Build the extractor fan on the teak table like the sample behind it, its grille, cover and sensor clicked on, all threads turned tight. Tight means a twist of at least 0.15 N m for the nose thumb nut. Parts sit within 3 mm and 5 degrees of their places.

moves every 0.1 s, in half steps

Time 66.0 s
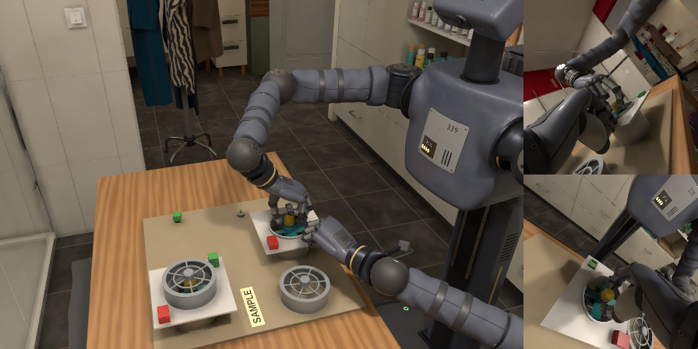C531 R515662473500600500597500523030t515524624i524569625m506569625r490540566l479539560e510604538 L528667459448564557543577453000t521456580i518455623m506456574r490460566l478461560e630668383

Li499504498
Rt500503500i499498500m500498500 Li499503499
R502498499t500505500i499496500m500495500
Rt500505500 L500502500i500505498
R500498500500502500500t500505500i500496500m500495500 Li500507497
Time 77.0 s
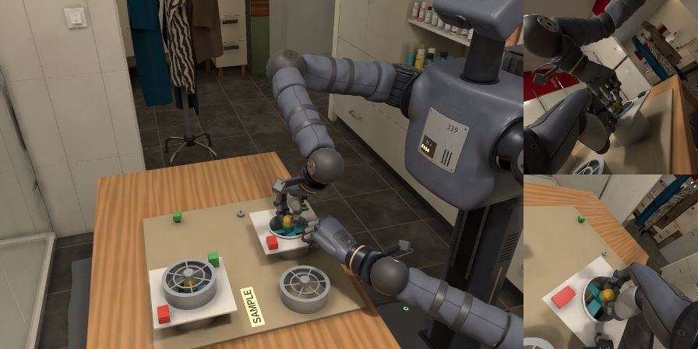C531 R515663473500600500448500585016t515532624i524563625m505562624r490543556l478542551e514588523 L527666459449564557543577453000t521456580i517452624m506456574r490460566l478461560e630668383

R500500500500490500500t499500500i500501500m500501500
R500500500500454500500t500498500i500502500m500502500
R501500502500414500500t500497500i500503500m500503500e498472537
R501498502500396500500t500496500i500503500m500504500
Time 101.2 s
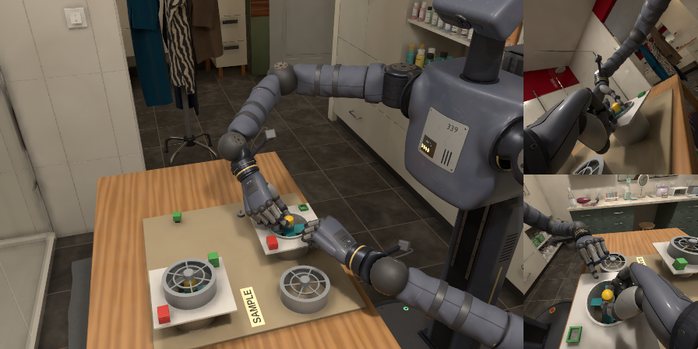C531 R514663473564577497495500400011t515528625i515565625m506543574r490540566l479539560e514610568 L527666459449564557543577453000t521456580i517452625m506456574r490460566l478461560e630668383

R500504500t504535485i505469486m500500497r500500497l501500497 L500502500
R500506500500504500500t504537482i506465482m500500497 L500504500
R500506500500514500500t505537483i506465482m500500497r500500497l501501497 L500506500
R501504502500526500500t504536483m500500497r500500497 L500506500
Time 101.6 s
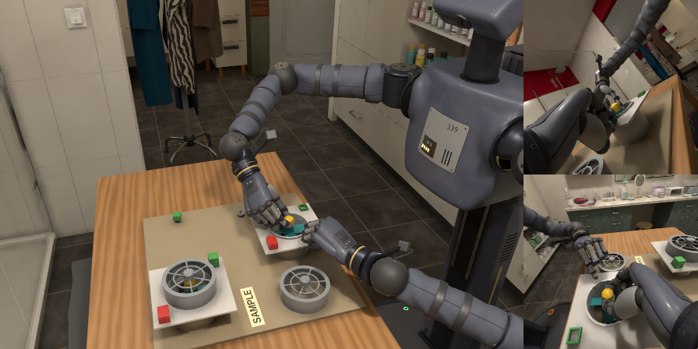C531 R514664473564577494490500401007t515532624i516564625m506543571r490540563l479539557e515610570 L527667459448564557543577453000t521456580i517451625m506456574r490460566l478461560e630668383

R501504504500532500500m500500497l500500498
R501506504500534500500t505537482m500500497r500500497l500500498e514484540
R499506503500536500500
R499506503500536500500m500500497r500500497l500501498 L500504500499500498500i500502499
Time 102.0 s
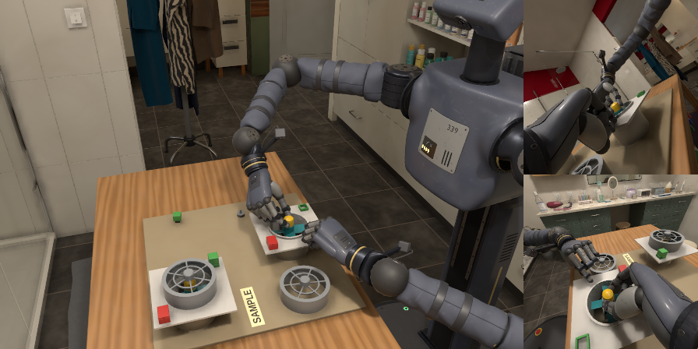C531 R514664473560577478466500406007t514531624i515564625m506544567r491540560l479540554e518607578 L528667459448564557543577453000t521456580i517451625m506456574r490460566l478461560e630669383

R501506504500536500500
R501506502500536500500m500500497r499501498l500501498 L498504501
R501506502500536500500 Li500501500
R501508502500534500500 Li500499500
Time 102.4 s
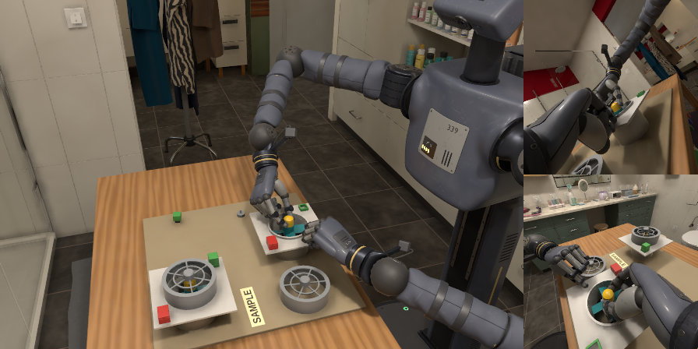C531 R514664473553577463443500418007t513532624i515564625m506544564r490541557l478541552e521601584 L528667459449564557543577453000t521456580i517450625m506456574r490460566l478461560e630668383

R500508500500530500500t508536483m500501499r500501499l500501499 Li500501500
R504506499499522498500e497430475 Li501505498
R507504495497516499500e496420459
R498506501500518500500t510536483r500502499e498424454
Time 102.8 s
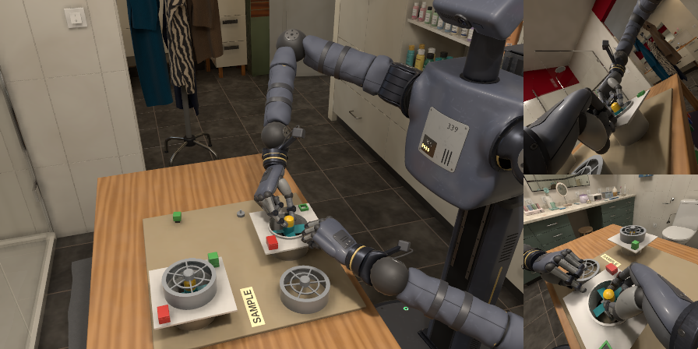C531 R515664473547576454430500428007t511532623i515564625m506545563r490541556l478542551e521587580 L527667459449564557543577452000t521456580i517452625m506456574r490460566l478461560e630668383

R492508503 Li501505498
R496506499501506502500
R496506501501502502500
R497504503 Li501507498
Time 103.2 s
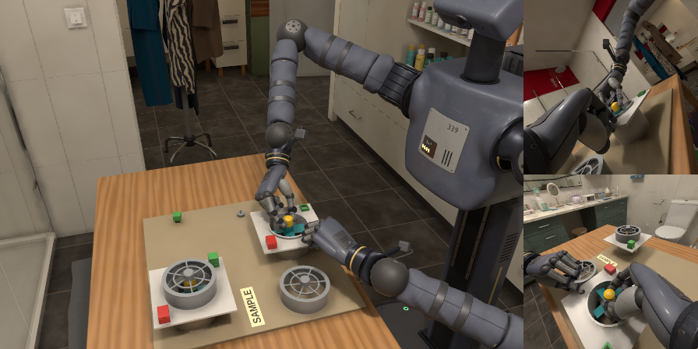C531 R514664473544576452426500432007t515532624i516563625m506545563r490543556l478542551e521581576 L527667459448564557543577453000t521456580i517451625m506456574r490460566l478461560e630668383

hold
R498504501500504500500
R497504499497508499500e499504503 Li501506497
R498506501500510500500e499508504
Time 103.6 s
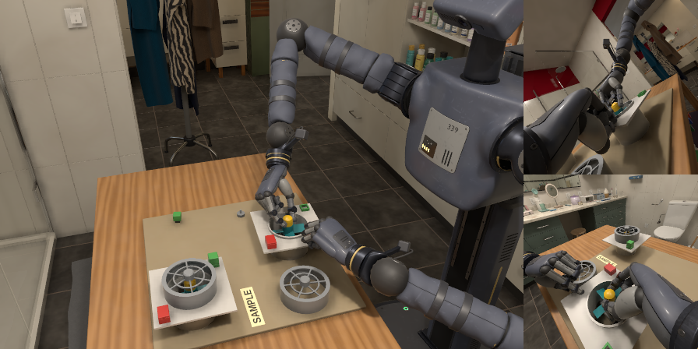C531 R514664473543576451425499434007t515532624i516563625m506545563r490543556l478542551e521581576 L527667459448564557543577453000t521456580i517452625m506456574r490460566l478461560e630668383

Re500502500 Li501506497
Li501503499
R498506501500502500500 Li501508497
Li501504498
